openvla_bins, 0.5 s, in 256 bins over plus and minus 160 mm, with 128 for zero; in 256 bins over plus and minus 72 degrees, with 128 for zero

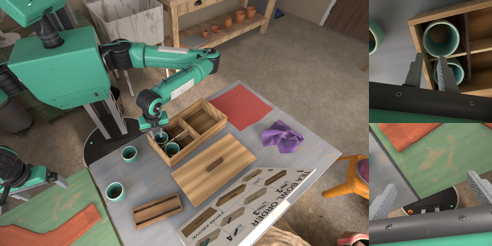R -467 227 631, 3 60 80, -94 28 -18, 110. L -120 52 814, 0 60 80, 96 -24 17, 23. Base. Camera 800, -3 -60 -80

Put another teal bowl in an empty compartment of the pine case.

128 128 128 128 128 128 255 57 169 108 127 88 71 64 128 128 128
